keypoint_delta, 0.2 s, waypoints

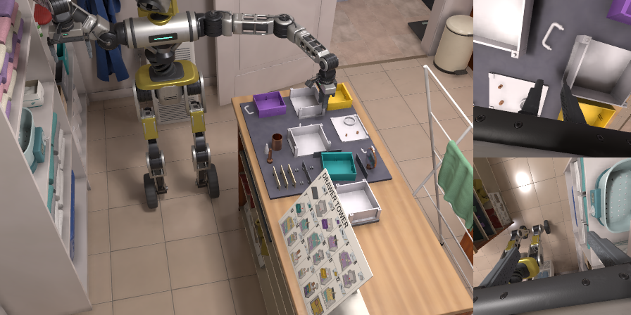R -598 1090 1534, 0 100 0, -98 0 -20, 110. L 356 1426 1661, 0 100 0, -23 0 97, 30. Base. Camera 1547, -1 73 69, 100 1 0

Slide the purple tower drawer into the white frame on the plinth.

R500500501 L500500500499499501500499501
